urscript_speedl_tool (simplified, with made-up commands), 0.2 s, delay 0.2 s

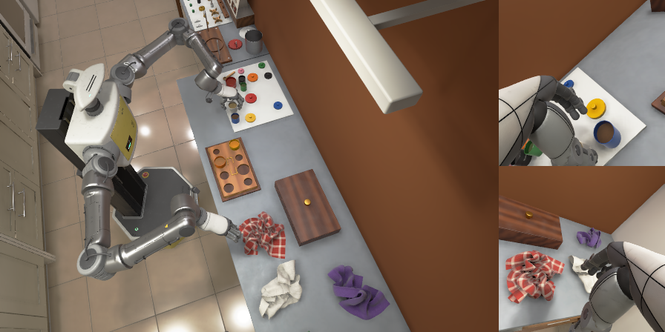R -144 1250 376, 0 100 0, 96 0 -27, 104, tips 9 -10 133, 25 112 135, 7 113 135, -11 113 131. L -137 1405 1069, 0 100 -1, -99 0 -15, 56, tips 13 -15 134, 25 -87 136, 7 -87 136, -11 -43 71. Base. Camera 2366, -3 89 46, 100 3 0

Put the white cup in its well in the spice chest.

right: speedl(in_tool([0.002, -0.001, -0.001, 0.00, 0.00, 0.00]), a=5)
right: rq_move(0)
right: set_thumb([0.000, 0.000, 0.000])
right: set_index([0.000, 0.000, 0.000])
right: set_middle([0.000, 0.000, 0.000])
right: set_ring([0.000, 0.000, 0.000])
left: speedl(in_tool([-0.082, -0.008, 0.064, 0.00, -0.01, -0.05]), a=5)
left: rq_move(116)
left: set_thumb([0.000, 0.000, 0.000])
left: set_index([0.000, 0.000, 0.000])
left: set_middle([0.000, 0.000, 0.000])
left: set_ring([0.000, 0.000, 0.000])
set_base([0.000, 0.000, 0.00])
